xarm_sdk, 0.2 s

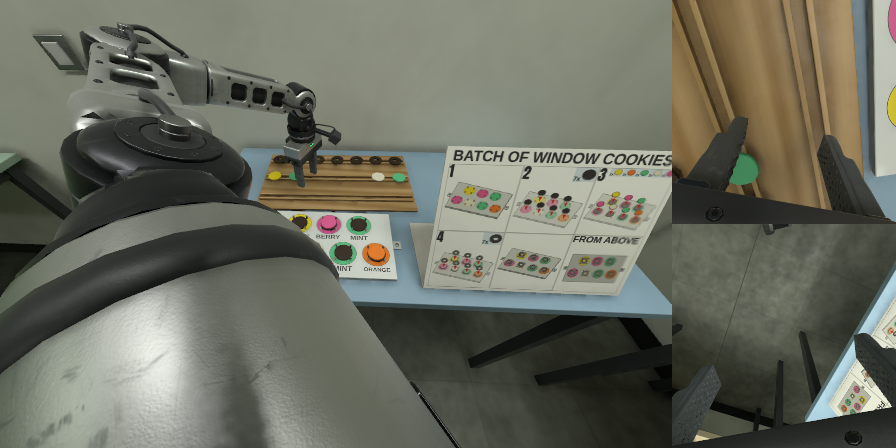R 305 -153 400, 0 0 -100, 0 100 0, 110. L 309 566 66, 0 -1 -100, -86 -51 0, 58. Base. Head 57 50. Camera 82 65 498, 35 54 -77, 84 -54 0
right.set_servo_cartesian([305.2, -152.5, 400.3, 180.0, 0.0, 180.0])
right.set_gripper_position(850)
left.set_servo_cartesian([308.6, 566.5, 65.9, 179.8, -0.2, -59.2])
left.set_gripper_position(451)
base.move(0.0, 0.0, 0.0)
head.move(57.0, 50.0)

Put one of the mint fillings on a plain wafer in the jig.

left.set_servo_cartesian([305.7, 606.6, 64.2, 180.0, -0.1, -49.8])
base.move(0.1, 0.0, 0.0)
head.move(57.0, 49.9)
